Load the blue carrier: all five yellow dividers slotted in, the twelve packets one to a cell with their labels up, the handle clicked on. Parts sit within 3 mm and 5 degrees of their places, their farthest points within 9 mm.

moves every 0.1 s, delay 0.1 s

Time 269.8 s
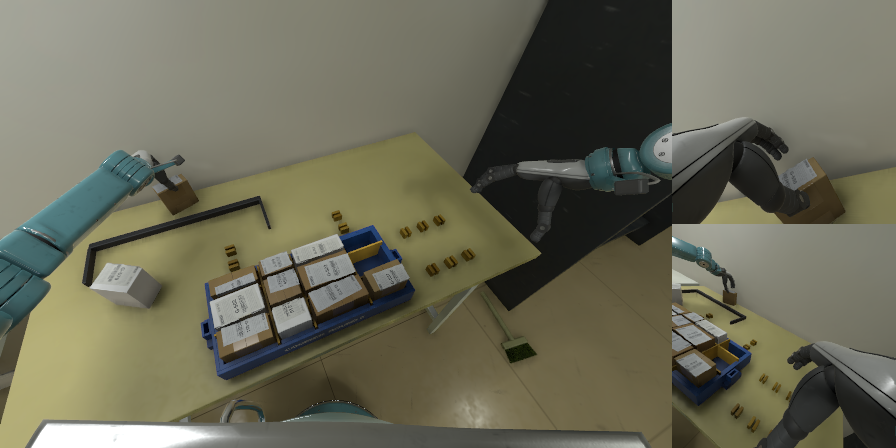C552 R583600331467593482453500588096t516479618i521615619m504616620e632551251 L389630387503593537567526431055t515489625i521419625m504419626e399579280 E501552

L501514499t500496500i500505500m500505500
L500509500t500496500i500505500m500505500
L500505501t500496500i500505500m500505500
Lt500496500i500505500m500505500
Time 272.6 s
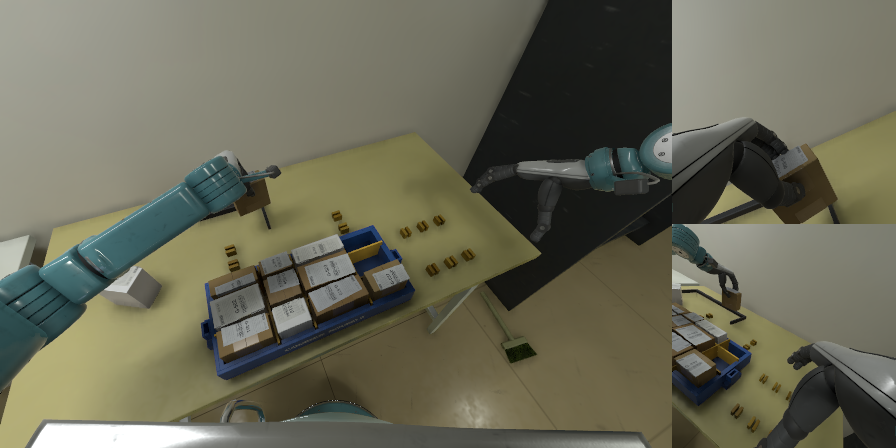C552 R583600331467593483452500588096t516479618i521615619m504616620e632551251 L456613364510593536552526419035t515480624i521430625m504430626e408586281 E501552

L550496484500504500500e527508510
L550496484500505500500e529507509
L550496483500505500500e531506509
L550496484499504500500e533505509
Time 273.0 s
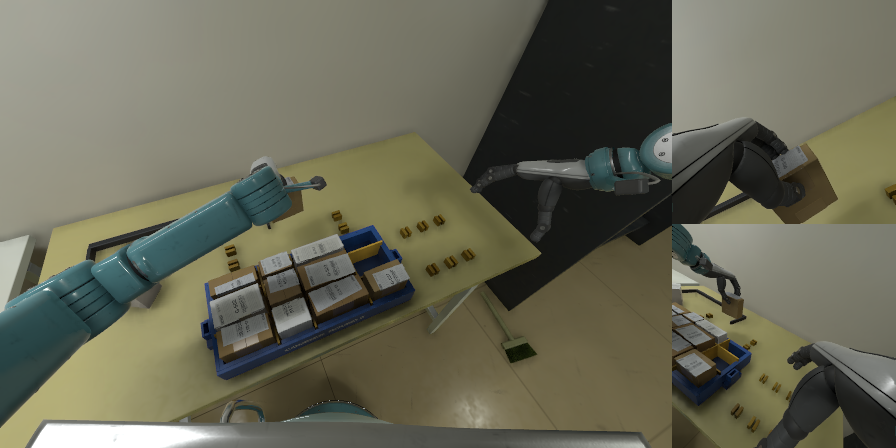C552 R583600331467593482452500588096t516479618i521615619m504616620e632551251 L478611356512593536546526415035t515480624i521430625m504430626e420589284 E501552

L550496484499504500500e535504508
L550496484500505500500e535502506
L550496483500505500500e536501505
L549496484500504500500e537500504
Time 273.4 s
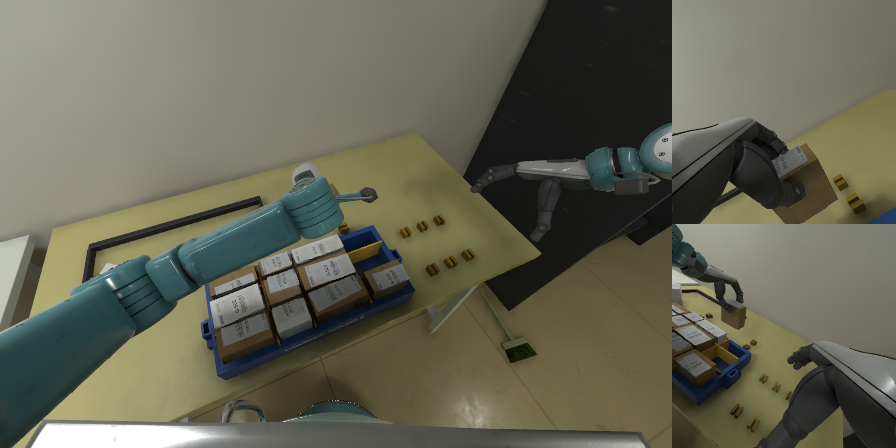C552 R583600331467593483452500588096t516479618i521615619m504616620e632551251 L499609349514593534541526412035t515480624i521430625m504430626e436591287 E501552

L547497485500504500500e536499503
L539497487500504500500e530498501
L530498490500503499500e523498500
L516501495
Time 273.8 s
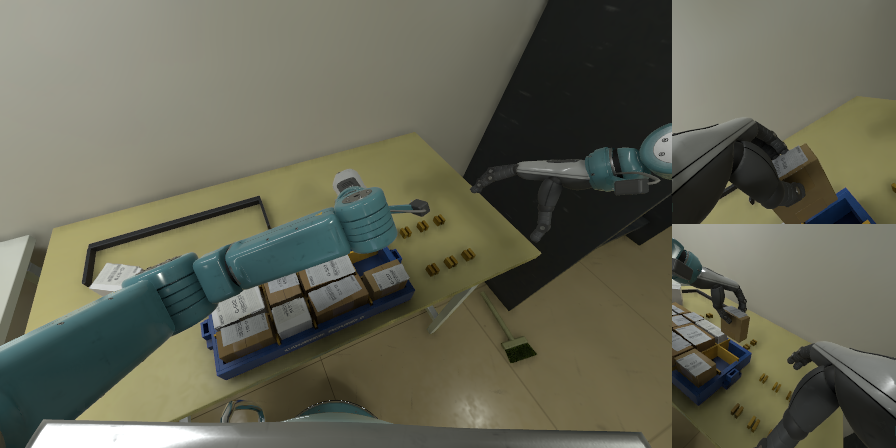C552 R583600331467593482452500588096t516479618i521615619m504616620e632551251 L517608343516593534536526411035t515480624i521430625m504430626e449590287 E501552

L505505498t502488498i499507498
L500506500
L499504500
hold
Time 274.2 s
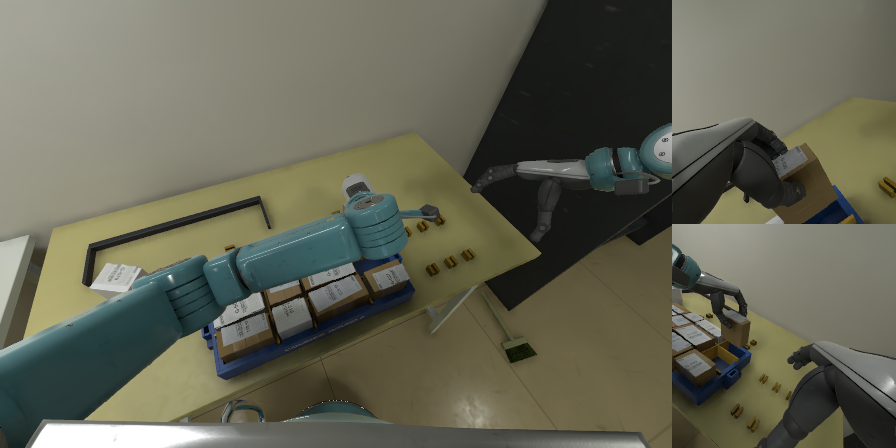C552 R583600331467593482452500588096t516479618i521615619m504616620e632551251 L518610343517593534536526410035t516480625i521430625m504430626e450590287 E501552

hold
hold
L500512502499500500500
L501522503498501501500
L500523502
